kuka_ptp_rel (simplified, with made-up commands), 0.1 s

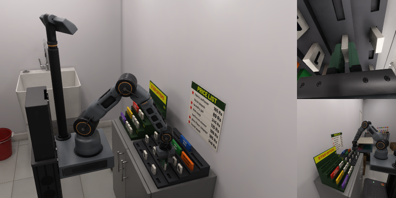R joints 26 36 111 0 33 -115, 443 -185 69, 0 0 -100, -100 1 0, 11. Torso joints 523. Base. Camera -90 -1188 978, 35 84 -42, 93 -37 4

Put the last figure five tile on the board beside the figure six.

PTP_REL {A1 0.00, A2 -1.49, A3 0.25, A4 -0.01, A5 1.20, A6 0.01}
GRIP(0.0)
